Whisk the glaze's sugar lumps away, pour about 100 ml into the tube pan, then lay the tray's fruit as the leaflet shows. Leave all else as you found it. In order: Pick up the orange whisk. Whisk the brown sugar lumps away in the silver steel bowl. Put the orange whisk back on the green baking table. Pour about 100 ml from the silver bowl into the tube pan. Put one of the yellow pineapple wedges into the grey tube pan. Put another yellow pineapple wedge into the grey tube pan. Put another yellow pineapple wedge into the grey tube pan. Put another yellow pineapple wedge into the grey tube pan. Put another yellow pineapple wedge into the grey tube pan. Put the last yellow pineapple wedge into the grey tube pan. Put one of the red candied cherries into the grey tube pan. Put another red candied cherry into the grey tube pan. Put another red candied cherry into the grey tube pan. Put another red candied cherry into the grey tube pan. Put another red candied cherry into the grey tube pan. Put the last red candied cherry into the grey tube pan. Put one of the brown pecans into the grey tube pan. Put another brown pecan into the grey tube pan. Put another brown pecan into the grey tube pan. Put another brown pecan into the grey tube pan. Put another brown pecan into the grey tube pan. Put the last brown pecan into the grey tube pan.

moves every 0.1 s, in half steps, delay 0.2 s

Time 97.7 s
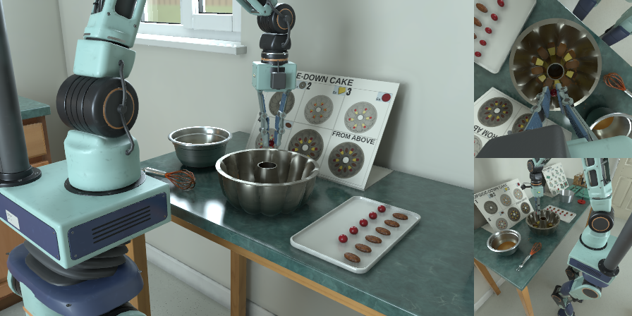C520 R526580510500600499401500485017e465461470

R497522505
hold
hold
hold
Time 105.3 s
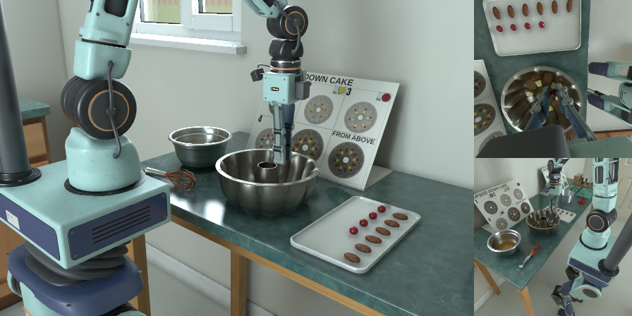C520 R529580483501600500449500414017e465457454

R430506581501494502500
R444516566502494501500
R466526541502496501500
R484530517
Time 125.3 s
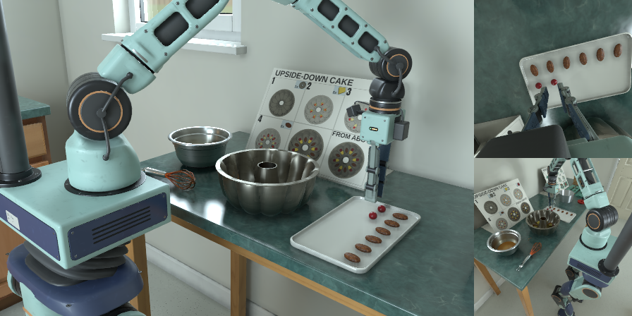C520 R583600474500600500437500423026e508485463

R499540498
R500528500
R500514500
hold
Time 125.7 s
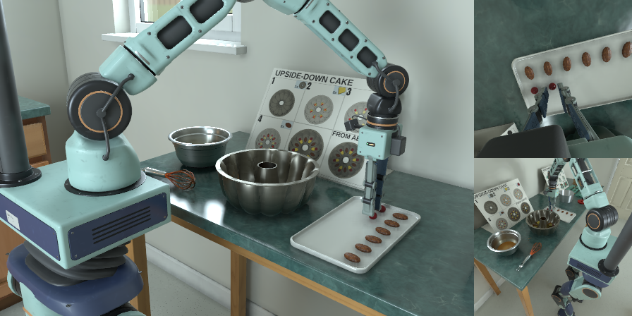C520 R582609473500600500437500423026e511488464

hold
R500500500500500500489
hold
hold
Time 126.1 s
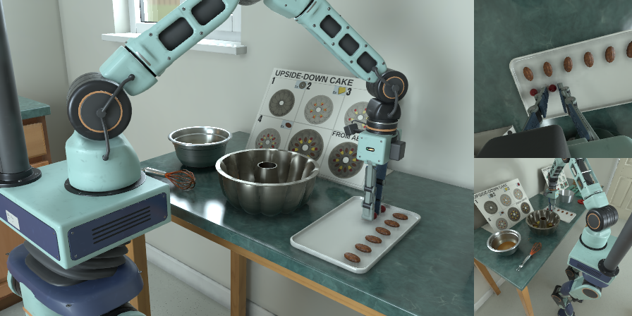C520 R582611473500600500437500423026e511489464

hold
hold
hold
R500484500
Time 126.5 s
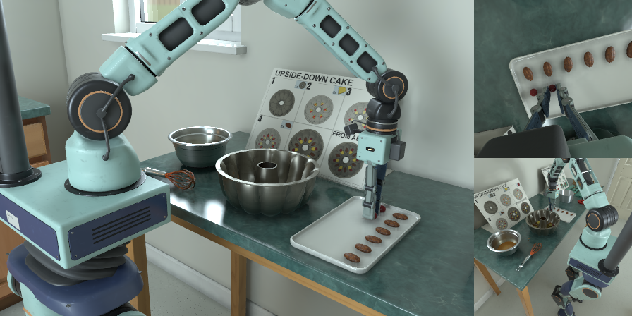C520 R582611473500600500437500423017e511489464

R500462500500498500500
R498428501500494500500
R494402502500492500500
R474392510500490500500
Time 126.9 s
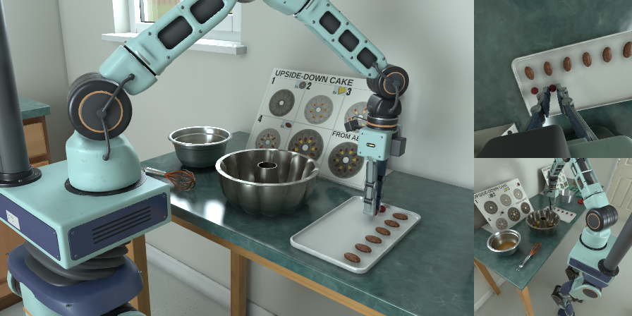C520 R582607473500600500437500422017e510487464

R446402522500488500500
R417434537500486500500
R394464545501486502500
R384484551501488502500
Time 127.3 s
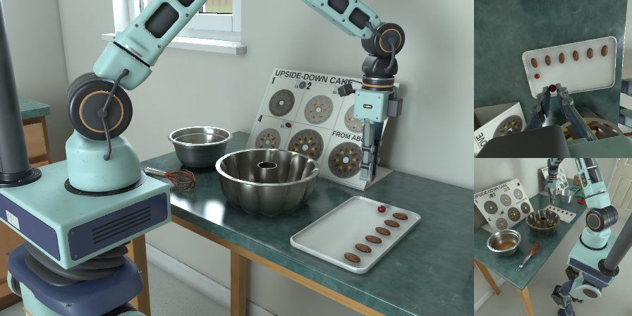C520 R577586475501600500443500418017e499476462

R385492550501490502500
R402502543501490502500
R417512537501490502500
R450524523
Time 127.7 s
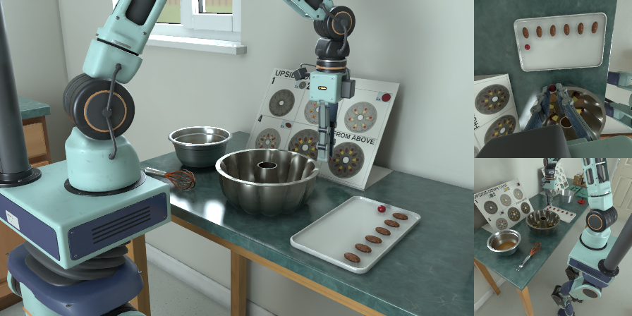C520 R553580485501600500451501413017e481464461

R478532511499496502500
R495524504
hold
hold
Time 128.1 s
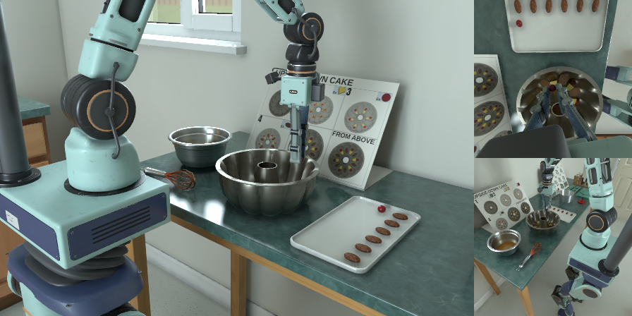C520 R541585491501600500455500410017e476462461

hold
R502512499
R502528501
R503552503
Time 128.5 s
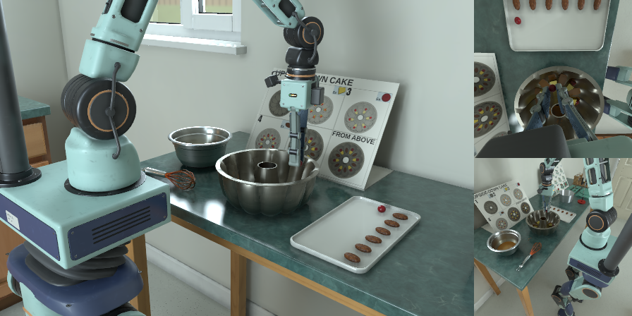C520 R540586491500600500456500410017e477463462

R501568504
R501568502
R500560500
R500544500
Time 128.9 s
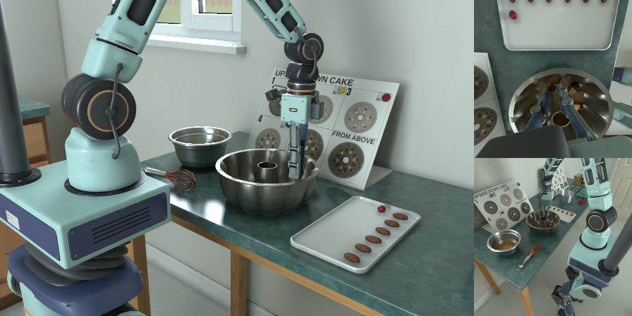C520 R541596491500600500456500410017e482466465

R500528500502500499505
R500512500
hold
hold
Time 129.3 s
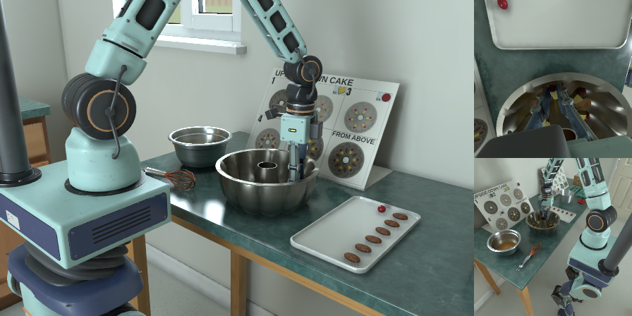C520 R541606491500600500456500410017e487470468

hold
hold
hold
hold
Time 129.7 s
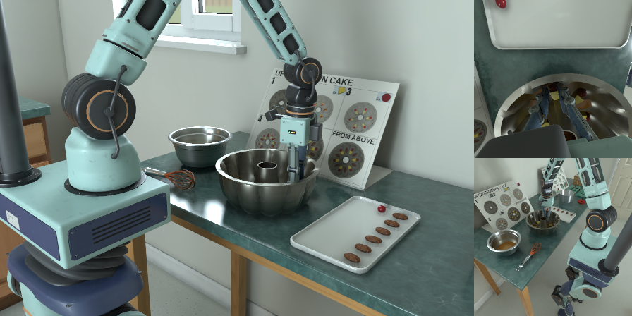C520 R541606491500600501456501410022e488470468

R501500502
hold
hold
hold
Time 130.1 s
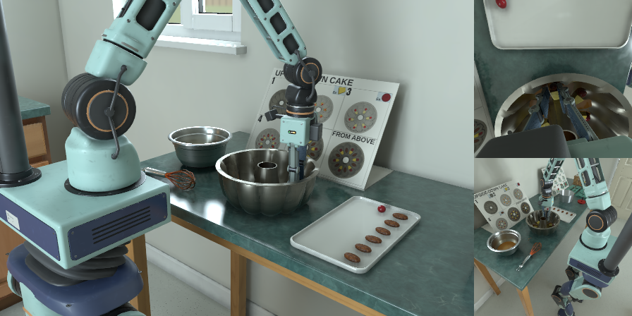C520 R541606491500600501456501410022e487470468

R502484499
R500464500500502500504
R500432500500504500500
R502410499498504501500
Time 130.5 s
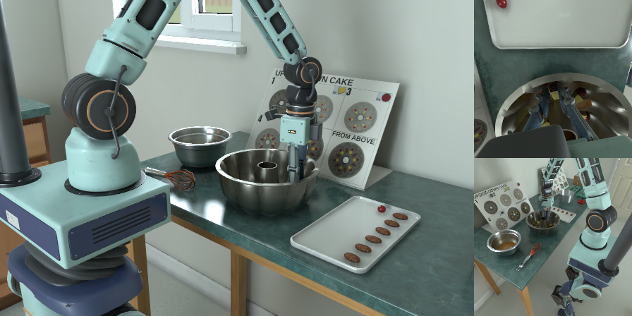C520 R541605491500600501456501410022e487470468

R519408494498506501500
R541422492500508500500
R577458486500510500500
R605490480498512501500e567534508
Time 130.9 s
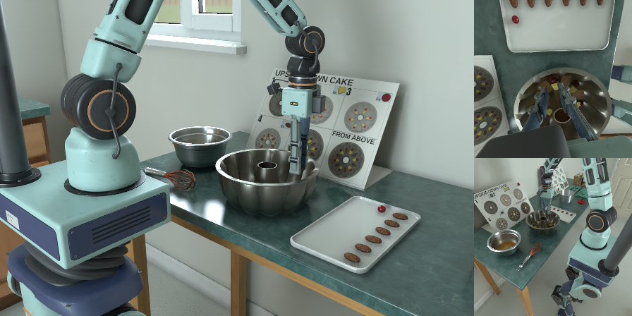C520 R543588491500600500453500412026e479464463

R619512478498512501500
R622516477500510500500
R620518477500510500500
R614524477499510498500
